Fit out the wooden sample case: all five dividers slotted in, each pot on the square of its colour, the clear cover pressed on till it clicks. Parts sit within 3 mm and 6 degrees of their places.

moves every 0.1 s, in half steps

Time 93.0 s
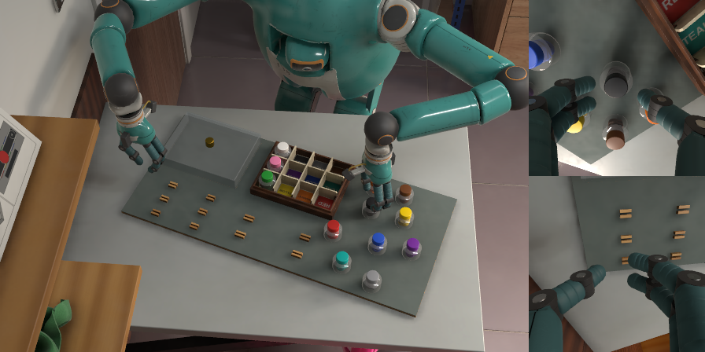C552 R423858539508600497591491460022t500480645i512519646m488518646e402813613 L553874526500600500463500593042t500530646i512471647m488471647e624810546

L500512500t500494500i500505500m500506500
L500522500
L500526502t500494500i500506500m500506500
L500524502t500494500i500506500m500506500
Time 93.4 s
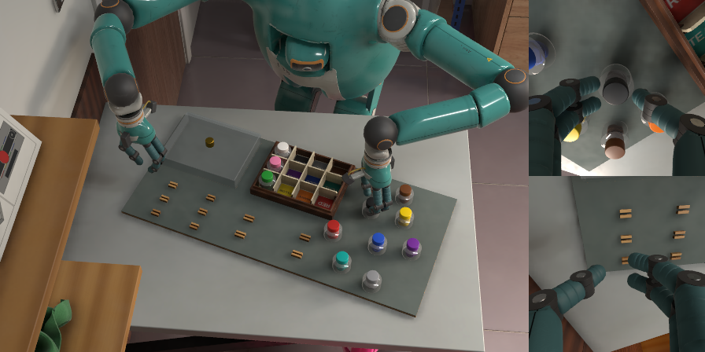C552 R423858539508600497591491460022t500480645i512519646m488518646e402813613 L553878526500600500463500593030t500524646i512476647m488477647e624811546

L500516502t500494500i500506500m500506500
Lt500494500i500506500m500506500
L500500500t500494500i500506500m500506500
Lt500499500i500502500m500501500
Lt500495497i500503498m500504498
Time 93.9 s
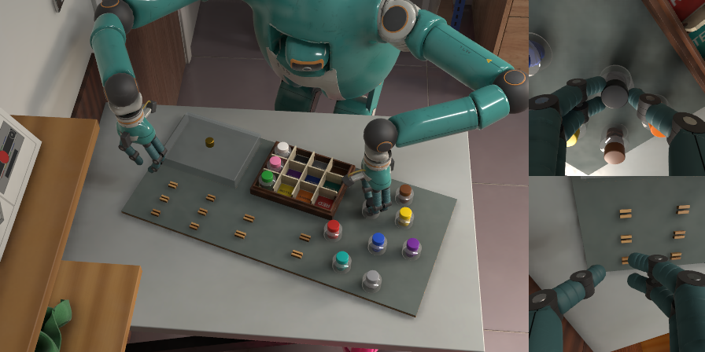C552 R423858539508600497591491460022t500480645i512519646m488518646e402813613 L553880526500600500463500593020t500519647i512481647m488482648e624812546

Lt500490496i500506497m500507497
Lt500487495i500508497m500509497
L500496500m500509497
L500480500
